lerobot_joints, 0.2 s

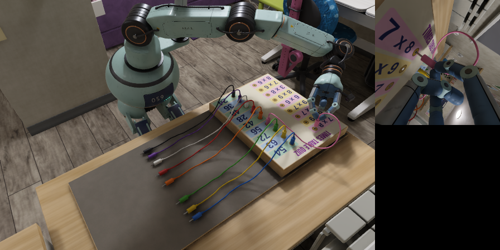R joints -44 70 34 -73 95 117, 596 291 99, 48 -79 -38, 19 -33 93, 12, tips 0 29 103, 6 0 143, -7 -1 143. Torso joints 120. Base. Camera 948 -387 780, -61 34 -72, 54 84 -7
{"j1.pos": -43.7, "j2.pos": 69.8, "j3.pos": 34.1, "j4.pos": -72.5, "j5.pos": 94.9, "j6.pos": 117.1, "grip.pos": 8, "thumb_x.pos": 0.0, "thumb_y.pos": 28.9, "thumb_z.pos": 102.6, "index_x.pos": 5.8, "index_y.pos": 0.1, "index_z.pos": 143.1, "middle_x.pos": -7.0, "middle_y.pos": -0.7, "middle_z.pos": 142.7, "t1.pos": 120.2, "forward.pos": 0.0, "left.pos": 0.0, "turn_left.pos": 0.0}

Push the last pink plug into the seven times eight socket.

{"j1.pos": -43.4, "j2.pos": 69.7, "j3.pos": 35.4, "j4.pos": -72.5, "j5.pos": 94.2, "j6.pos": 118.1, "grip.pos": 6, "thumb_x.pos": 0.0, "thumb_y.pos": 28.4, "thumb_z.pos": 101.9, "index_x.pos": -3.8, "index_y.pos": -0.2, "index_z.pos": 138.4, "middle_x.pos": 3.7, "middle_y.pos": -2.3, "middle_z.pos": 136.7, "t1.pos": 120.2, "forward.pos": -0.1, "left.pos": -0.1, "turn_left.pos": 0.0}
